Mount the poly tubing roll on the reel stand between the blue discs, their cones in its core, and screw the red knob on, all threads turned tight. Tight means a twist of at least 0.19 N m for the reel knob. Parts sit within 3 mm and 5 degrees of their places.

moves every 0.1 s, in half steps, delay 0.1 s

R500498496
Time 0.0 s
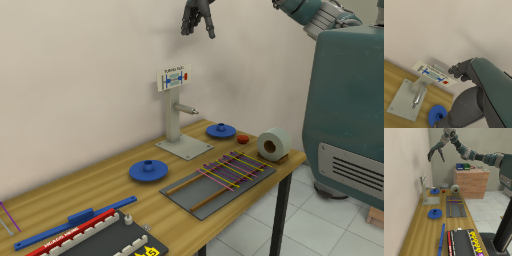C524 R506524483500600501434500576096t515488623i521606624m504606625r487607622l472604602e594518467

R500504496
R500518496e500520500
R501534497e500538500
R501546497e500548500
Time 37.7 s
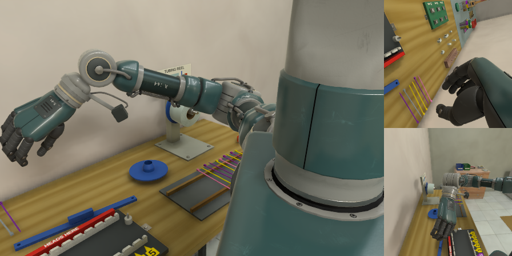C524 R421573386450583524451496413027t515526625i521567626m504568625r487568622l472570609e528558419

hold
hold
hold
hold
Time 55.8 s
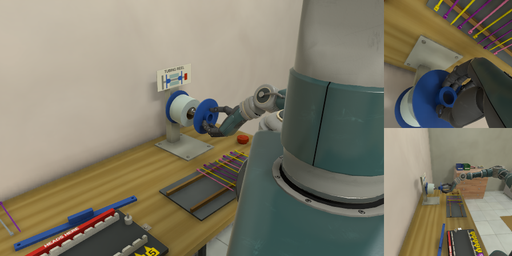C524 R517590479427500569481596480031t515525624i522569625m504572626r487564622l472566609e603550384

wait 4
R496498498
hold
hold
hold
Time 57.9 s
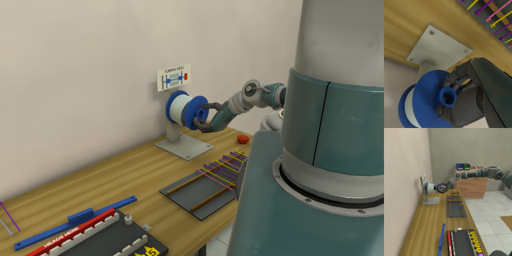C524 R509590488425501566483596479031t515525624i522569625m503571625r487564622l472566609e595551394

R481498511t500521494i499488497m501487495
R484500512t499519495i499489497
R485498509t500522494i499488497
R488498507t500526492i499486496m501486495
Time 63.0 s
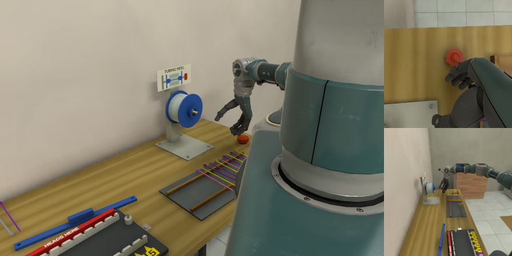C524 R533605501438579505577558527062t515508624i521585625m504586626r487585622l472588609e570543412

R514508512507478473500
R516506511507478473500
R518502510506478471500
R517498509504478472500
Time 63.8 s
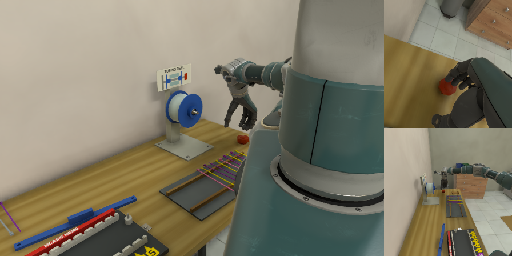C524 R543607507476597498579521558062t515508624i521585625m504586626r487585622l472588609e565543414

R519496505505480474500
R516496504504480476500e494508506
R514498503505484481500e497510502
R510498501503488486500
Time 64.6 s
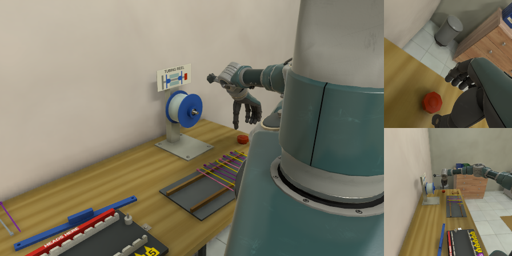C524 R549607509500600500569500573062t515508624i521585625m504586626r487585622l472588609e566543414

hold
hold
hold
R502498496
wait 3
R500514496t500501500m500499500r500497500l500497500
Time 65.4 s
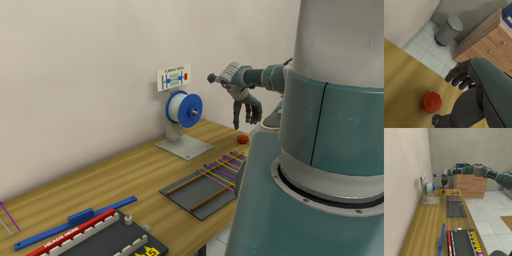C524 R549607509500600500569500573062t515508624i521585625m504586626r487585622l472588609e566543414

R501532495t500509500i500496500m500497500
R502546496t500502500i500498500r500498500l500498500
R503550498t500507500i500496500
R502546496t500498500i500499500
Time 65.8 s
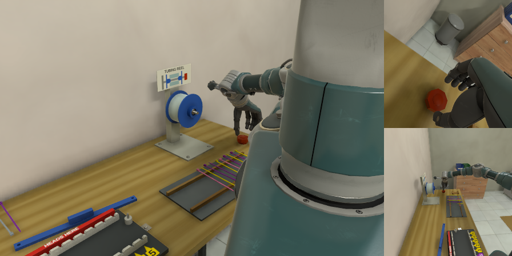C524 R549616509500600500569500573055t515513625i521582625m504583626r487583622l472585609e564544415

R501534495
R500522496i500501500
R500512496
R501504497
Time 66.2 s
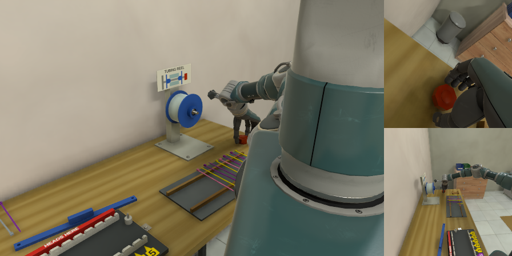C524 R549622508500600500569500573056t515512625i521582625m504583626r487583622l472585609e562545415

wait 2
R500498496
Rt500503500i500497500m500497500r500497500l500497500
Rt500508500i500492500m500491500r500492500l500492500
Rt500512500i500488500m500487500r500488500l500488500
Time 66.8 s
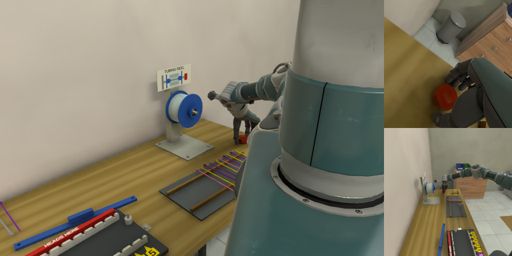C524 R550623509500600500569500573054t515513625i521581625m504581626r487582622l472583609e561545416

Rt500511500i500488500m500487500r500488500l500488500
Rt500509500i500494500m500494500r500495500l500495500
Rt500506499i500498499m500499499r500496500l500496500
Rt501518496i500493498m501497498
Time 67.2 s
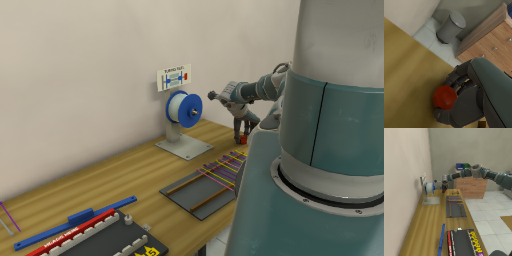C524 R550623509500600500569500573039t515518625i521572626m504572627r487570622l472572609e561545416

Rt502527492i500487497m501493497
Rt502528491i500485496m501491497
R500496496t502528491i499482495m500488496r500498500l500498500
R500492496i499481495r500497500l500497500
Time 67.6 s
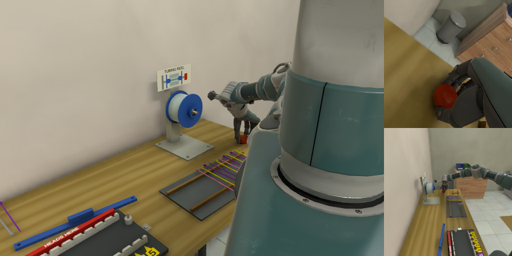C524 R550623509500600500569500573037t515522624i522574626m504574626r487568622l472570609e561545416

R501480497
R501470497i499482496
R501458495
R499450491499502503500
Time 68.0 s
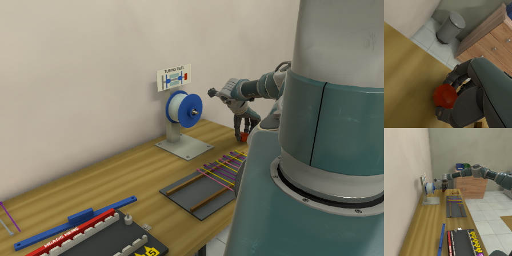C524 R550618509500600500569500573037t515522624i521573625m504573626r487565622l472567609e564544415

R499450487502504508500
R499458482505506516500
R501468474506510522500e542494481
R499478468508514528500
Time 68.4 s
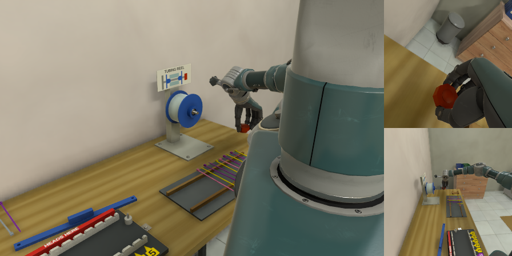C524 R549608506492600503571504570037t515522624i521573626m503573626r487565622l472567609e572541411

R498484466507516531500
R499486463508516533500
R497486464508514533500
R497486464508514533500
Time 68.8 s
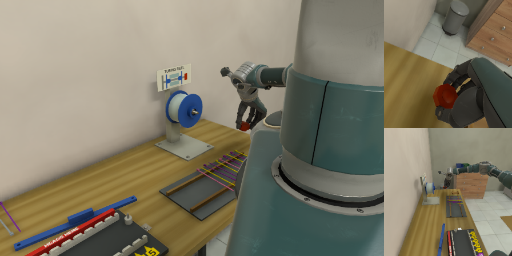C524 R548605499470595511577517562037t515522624i521573626m503573626r487565622l472567609e584539404

R497486464510516532500
R497488464510516532500e544510464
R497488464508514533500
R495488465508514533500
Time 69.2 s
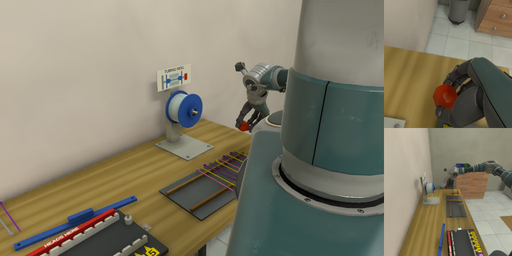C524 R547602492450584522578531555037t515522624i521573626m503573626r487565622l472567609e594540395

R495488465508514533500
R495490465507514531500
R495488465507516531500e535528458
R493488465510516532500e532532460
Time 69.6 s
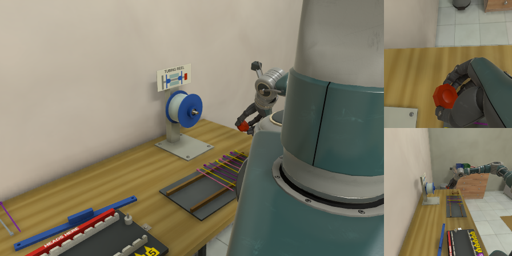C524 R545599486435568533574546549037t515522624i521573626m503573626r487565622l472567609e603543385

R489490467510514532500
R482490471508514533500
R470490481508514533500
R456490489510514532500
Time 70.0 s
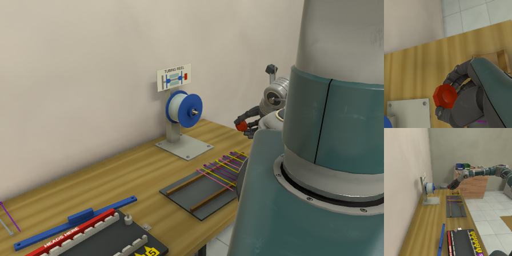C524 R542596480425548546566561544037t515522624i521573626m503573626r487565622l472567609e608550378

R444492496509514530500
R436490502507516531500e485558514
R432490504508516533500
R430490505510514532500
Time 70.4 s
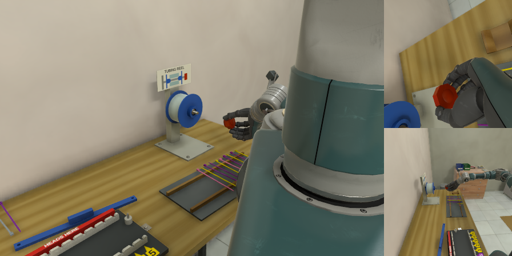C524 R530594480422526557555572542037t515522624i521573626m503573626r487565622l472567609e605561379

R432490504509514530500
R438490502508514528500
R450492502506512522500
R462494502505508516500
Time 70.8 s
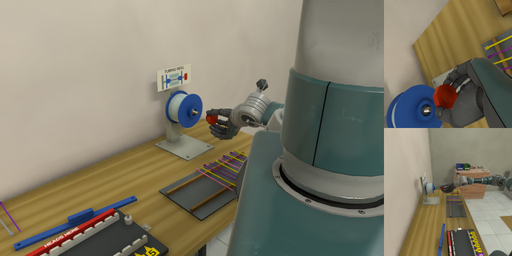C524 R517591482425505566543580542037t515522624i521573626m503573626r487565622l472567609e599573383

R478496499503504510500
hold
hold
hold
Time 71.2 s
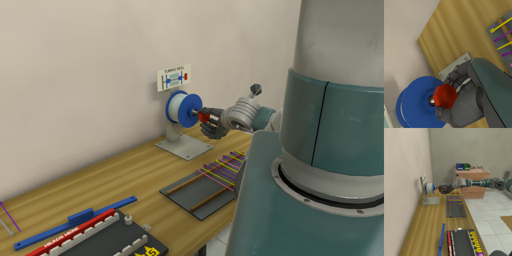C524 R513590482427500568539582542037t515522624i521573626m503573626r487565622l472567609e597576384

hold
hold
R500500500
R498502501e497506502
Re495506503
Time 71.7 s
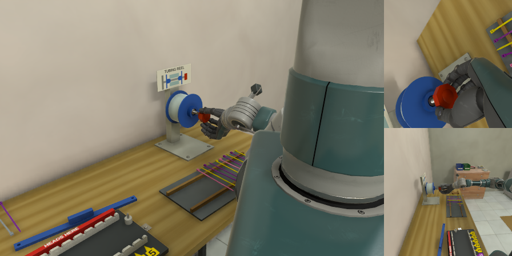C524 R513590483427500568539582542037t515522624i521573626m503573626r487565622l472567609e597577384

hold
hold
hold
R497498499
R494498501
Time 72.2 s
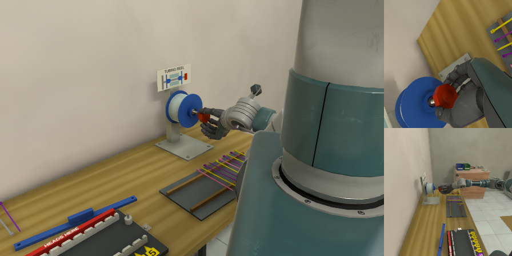C524 R513590483427500568539582542037t515522624i521573626m503573626r487565622l472567609e597577384

R491496505
R490496506
R490498506499502498500
R491498505
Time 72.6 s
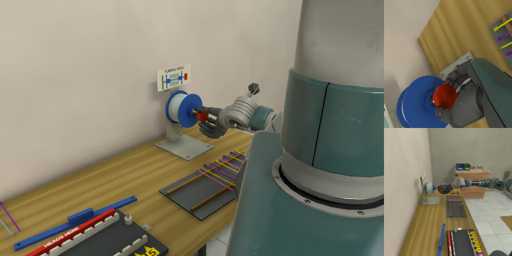C524 R511590484427500569540582542037t515522624i521573626m503573626r487565622l472567609e595576386

R493498504500500500500
R495498503
R492498502
R492498502
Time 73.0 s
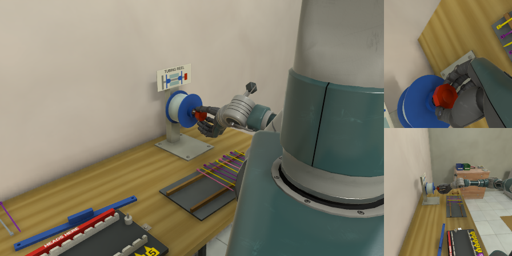C524 R510590486427500569540582541037t515522624i521573626m503573626r487565622l472567609e594576387

R494500501
R497500502
hold
hold
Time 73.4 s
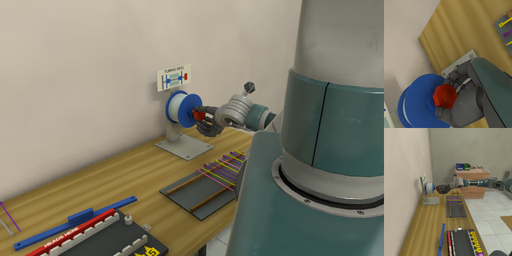C524 R509590486427500569540582541037t515522624i521573626m503573626r487565622l472567609e594576388

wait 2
R497500499
R495500503
R493498504
R495498503498500501500
R498500501492500507500
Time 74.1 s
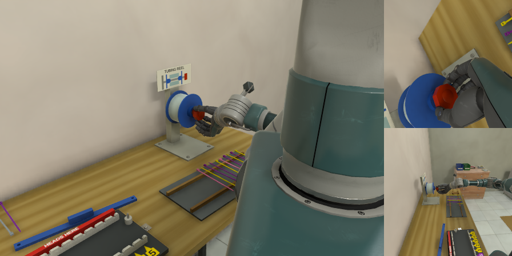C524 R508590487427500569540582541037t515522624i521573626m503573625r487565622l472567609e593575389

R498500501484500517500
R498500501463500536500e498496504
R498500501441500554500t504528492i499482495m501489497
R499500503430500566500e491504508
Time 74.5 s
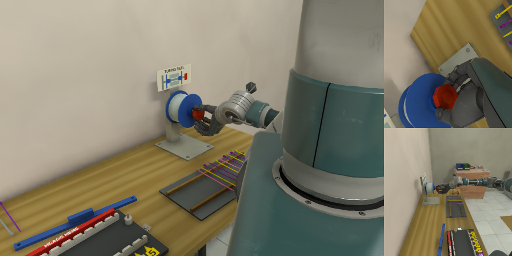C524 R508590487427500569522595523037t514521624i521572625m503573625r487565622l472567609e593574390

R499500503427502569500e480522510
R499500503426502571500e470536511
R499500503430500566500
R499498503454498544500
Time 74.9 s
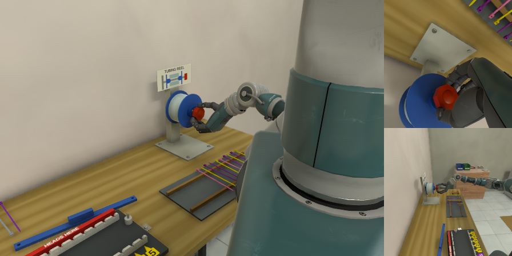C524 R508591487428501569473591470037t513521624i520572625m504573625r487565622l472567609e588580391

R499498503484500519500
Rt507528492
hold
R499498503500500500500t505523494i500486497m501491498
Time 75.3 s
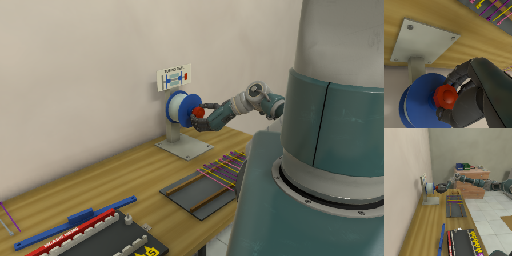C524 R508591487427500569461582458037t514521624i520573625m504573626r487565622l472567609e587581391

Rt501509498i500494499m500496499
Rt499500500i500501500m500501500
Rt499499500m500501500r500502500l500502500
Rt499498500i500501500m500501500r500503500l500503500
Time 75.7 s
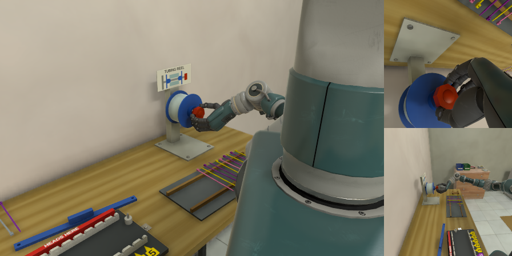C524 R508591487427500568461582458040t514520624i520575625m503575626r487565622l472567609e587581392

Rt500498500i500501500m500502500r500504500l500504500
Rt500494500i500504500m500504500r500506500l500506500
Rt501491500i500510500m501509499r500512500l500515500
Rt501493500m501507499r500513500
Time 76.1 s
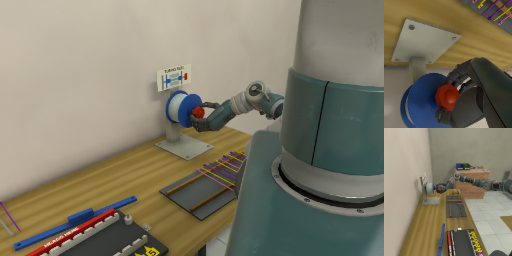C524 R508590488427500569461582458047t513516624i520578625m503578626r487571622l472573609e587581392

Rt501496500i501504500m501503500r500510500
R500500496t501499500i501499500m500499500
R494508487
R490518480i500498500e499516491
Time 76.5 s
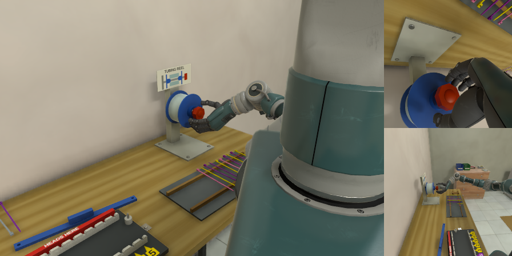C524 R508591488427500569461582458058t515511624i521583626m504583625r487582622l472584609e588581391

R497528490
R507534503
R507542503t501505500
R497544495t501508500
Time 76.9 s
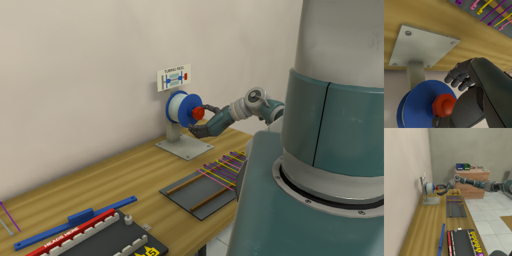C524 R508597487427500569460582459063t515505624i521582626m504583625r487582622l472584609e587585390

R484536482t499510500
R475524473t498509500e497516490
R470510469t496507500e499512491
R468494466t495503500e504502495
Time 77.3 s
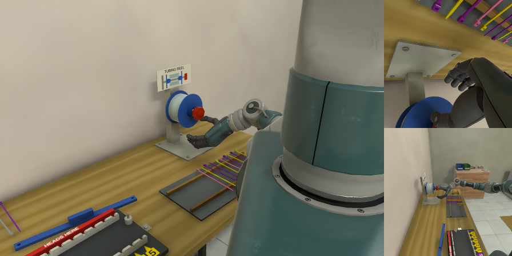C524 R505604484428500569460582458053t519514624i521582626m504583625r487582622l472584609e587588387

R474478472t494500500e504494500
R481468481t495497500
R491460494t496496500
R501458502t498494500
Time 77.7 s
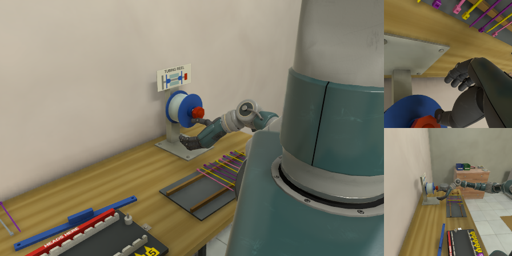C524 R500599478427500569460582458050t513518624i521582626m504583625r487582622l472584609e589585387

R513462513t500493500
R521472523t502493500
R526488528t503494500e488500512
R528504527t505496501e487506510
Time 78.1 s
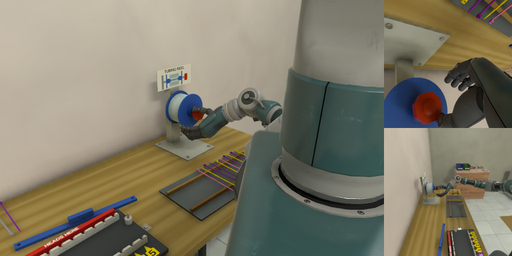C524 R503592482427500569461582458056t510511624i521582626m504583625r487582622l472584609e588583390

R524520525t506498501e488508507
R518534517t507502501e488512503
R506542506t506505500
R496542493t504507500
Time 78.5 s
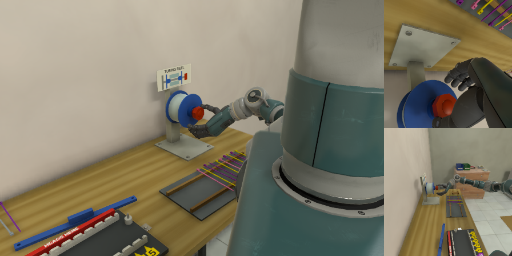C524 R508597487427500569460582458063t516505625i521582626m504583625r487582622l472584609e587585390

R484534482t501508500
R476524472t499507500
R471510468t497506500
R470496469t495504500e502504496
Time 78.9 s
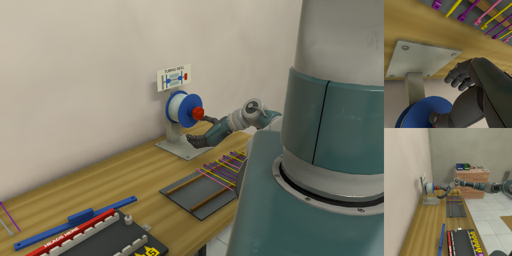C524 R505604483427500569460582458055t520512625i521582626m504583625r487582622l472584609e587587388

R473478474t494501500e503496501
R479466480t494499500e503490505
R490458492t495496500e501486509
R502458503t497495500e498484513
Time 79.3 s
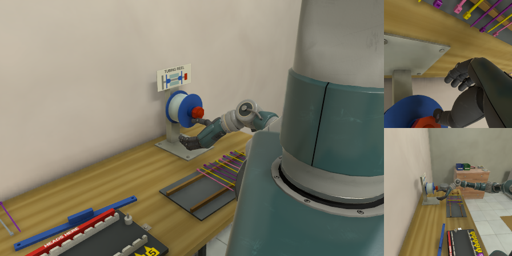C524 R500599479427500569460582458050t515517624i521582626m504583625r487582622l472584609e589585388

R514464515t499493500e496486512
R523472523t500493500e494490513
R526486528t502494500e491496512
R529504529t504496500e490500511
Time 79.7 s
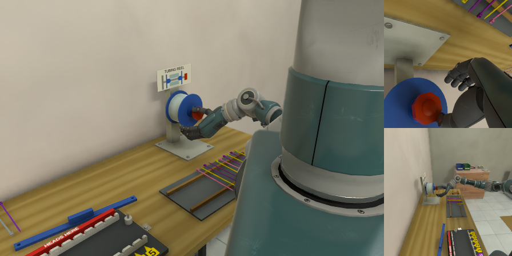C524 R503592482427500569461582458057t510511624i521582626m504583625r487582622l472584609e588583390

R524520525t506499500e490506506
R518534517t507502500e488512503
R506542506t506504500e490516499
R496542493t504507500e494516494
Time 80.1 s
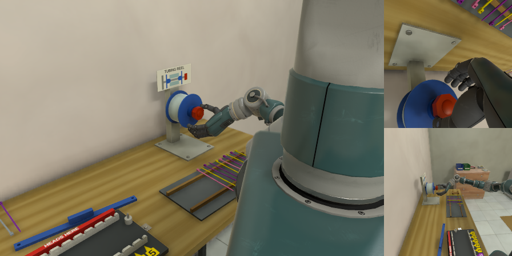C524 R508597488427500569460582458063t515505624i521582626m504583625r487582622l472584609e586585390

R486536480t501508500e497516490
R476526472t499508500e499514491
R470510469t497506500e502508492
R470494469t495504500e504500495
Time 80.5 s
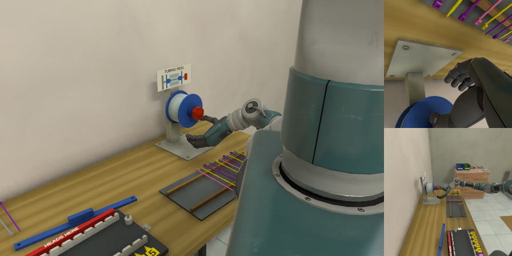C524 R505604484427500569460582458055t520512624i521582626m504583625r487582622l472584609e587587388

R475478473t494501500e504492500
R479466480t494498501e503488505
R490458492t495496501e502484511
R502458503t497494501e500484512
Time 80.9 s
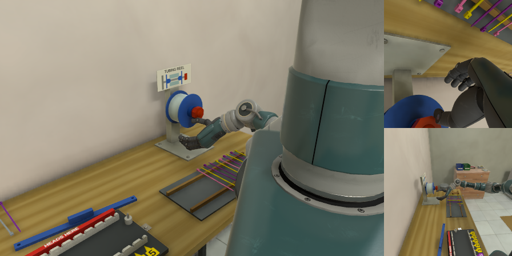C524 R499599479427500569460582458050t515517624i521582626m504583625r487582622l472584609e588585388

R513464513t499493500e497488514
R521472523t501493500e494490513
R526488528t503494500e491494512
R528502527t504496500e489500509
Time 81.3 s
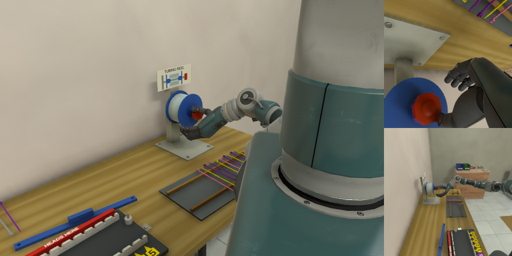C524 R502592482427500569461582459057t510511624i521582626m504583625r487582622l472584609e588582390

R520506518t506499500
Rt506502500
Rt505504500
Rt504505500
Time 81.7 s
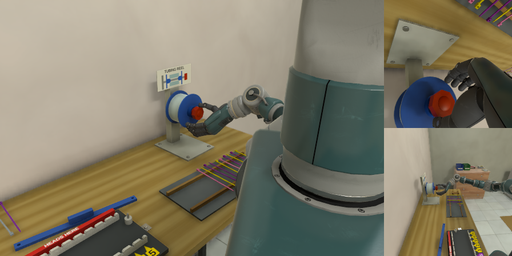C524 R506593486427500569461582458061t514506624i521582626m504583625r487582622l472584609e587583391

R499502498t503506500
R505514504t502507500
R511528510t502508500
R506538506t501509500
